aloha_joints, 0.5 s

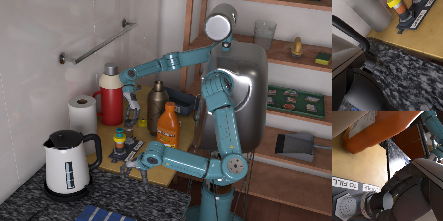R joints 74 9 -80 69 106 -66 -94, 458 80 931, 20 27 -94, -73 68 4, 32, tips 15 22 124, 21 68 126, 4 69 125. L joints -28 39 36 120 69 -69 -32, 310 429 882, 0 0 -100, -90 43 0, 96, tips 15 12 123, 21 -106 124, 4 -106 125. Torso joints 341. Base. Camera -45 1546 1849, 19 -86 -48, -97 -25 5
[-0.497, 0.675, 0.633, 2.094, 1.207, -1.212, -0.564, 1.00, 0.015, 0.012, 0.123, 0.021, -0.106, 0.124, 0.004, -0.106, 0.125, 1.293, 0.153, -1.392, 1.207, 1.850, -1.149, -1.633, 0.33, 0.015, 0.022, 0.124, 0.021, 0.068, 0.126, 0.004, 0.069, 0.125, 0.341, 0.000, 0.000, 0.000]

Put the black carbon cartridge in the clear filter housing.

[-0.497, 0.675, 0.632, 2.094, 1.206, -1.212, -0.564, 1.00, 0.015, 0.012, 0.123, 0.021, -0.106, 0.124, 0.004, -0.106, 0.125, 1.277, 0.177, -1.379, 1.243, 1.844, -1.135, -1.687, 0.18, 0.016, 0.035, 0.122, 0.020, 0.059, 0.124, 0.004, 0.066, 0.124, 0.341, 0.000, 0.000, 0.000]
